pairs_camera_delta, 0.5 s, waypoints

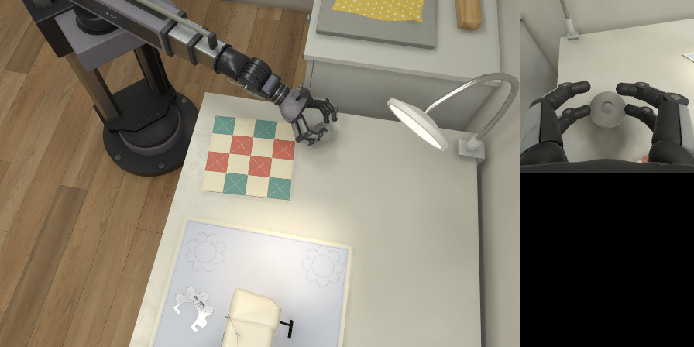R 184 -119 1162, 81 56 19, -47 80 -37, 33, tips 18 -30 137, 18 19 128, -18 32 132, -18 -33 132. Camera 1060, -1 -42 -91

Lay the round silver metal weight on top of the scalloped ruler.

position x=-128 y=+136 z=-62 rotation rx=-0.2 ry=+2.5 rz=+5.0 grip=+1 thumb thumb_x=+0 thumb_y=-1 thumb_z=+0 index index_x=+0 index_y=+0 index_z=+0 middle middle_x=+0 middle_y=-10 middle_z=-3 ring ring_x=+0 ring_y=+10 ring_z=-3
